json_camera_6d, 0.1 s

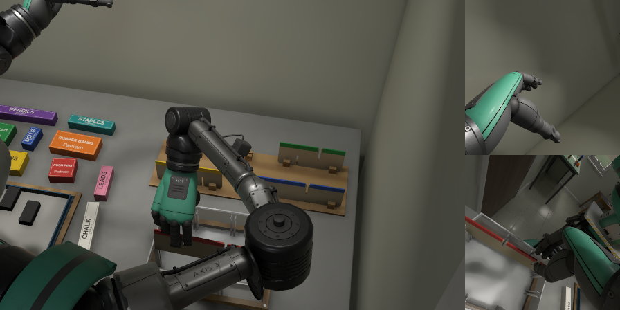R -89 146 1209, -4 65 76, -17 75 -64, 15, tips 15 32 124, 25 61 126, 6 61 125, -10 41 61, -22 40 55. L -208 -291 1030, 98 -18 2, 17 88 -44, 96, tips 15 12 123, 21 -106 124, 4 -106 125, -13 -107 122, -28 -104 102. Camera 1158, 2 -65 -76
{"right": {"position": [-0.089, 0.146, 1.209], "rotation": [0.985, 0.156, -0.075, -0.167, 0.747, -0.644], "gripper": 0.015, "thumb": [0.015, 0.032, 0.124], "index": [0.025, 0.061, 0.126], "middle": [0.006, 0.061, 0.125], "ring": [-0.010, 0.041, 0.061], "little": [-0.022, 0.040, 0.055]}, "left": {"position": [-0.208, -0.291, 1.030], "rotation": [-0.061, -0.437, -0.897, 0.167, 0.882, -0.441], "gripper": 0.096, "thumb": [0.015, 0.012, 0.123], "index": [0.021, -0.106, 0.124], "middle": [0.004, -0.106, 0.125], "ring": [-0.013, -0.107, 0.122], "little": [-0.028, -0.104, 0.102]}}

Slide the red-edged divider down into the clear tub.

{"right": {"position": [-0.101, 0.140, 1.205], "rotation": [0.986, 0.140, -0.095, -0.168, 0.749, -0.641], "gripper": 0.017, "thumb": [0.015, 0.031, 0.124], "index": [0.024, 0.063, 0.126], "middle": [0.006, 0.063, 0.125], "ring": [-0.010, 0.040, 0.065], "little": [-0.021, 0.040, 0.057]}, "left": {"position": [-0.208, -0.291, 1.030], "rotation": [-0.061, -0.437, -0.897, 0.167, 0.882, -0.441], "gripper": 0.096, "thumb": [0.015, 0.012, 0.123], "index": [0.021, -0.106, 0.124], "middle": [0.004, -0.106, 0.125], "ring": [-0.013, -0.107, 0.122], "little": [-0.028, -0.104, 0.102]}}
